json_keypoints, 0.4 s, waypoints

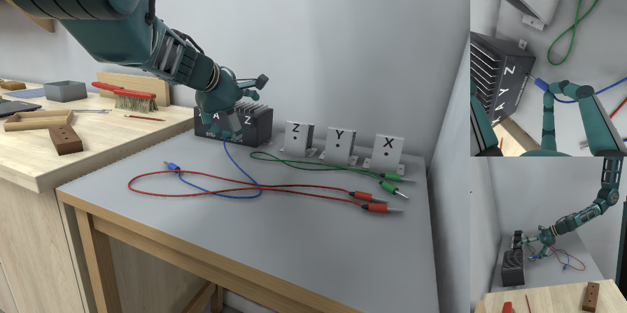R 497 57 55, 46 -8 -88, -87 15 -47, 75, tips 0 -116 131, 9 5 149, -9 5 149. Base. Camera -91 -218 271, 84 38 -39, 42 -91 1
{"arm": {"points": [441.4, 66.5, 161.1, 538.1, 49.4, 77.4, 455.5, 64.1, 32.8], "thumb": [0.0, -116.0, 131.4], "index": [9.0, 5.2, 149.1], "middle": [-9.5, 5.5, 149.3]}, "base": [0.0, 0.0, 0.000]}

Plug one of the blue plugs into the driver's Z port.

{"arm": {"points": [453.1, 66.8, 159.2, 545.3, 50.3, 74.3, 477.2, 62.4, 35.2], "thumb": [0.0, -116.3, 130.8], "index": [2.9, 4.1, 146.0], "middle": [-4.4, 0.4, 146.0]}}
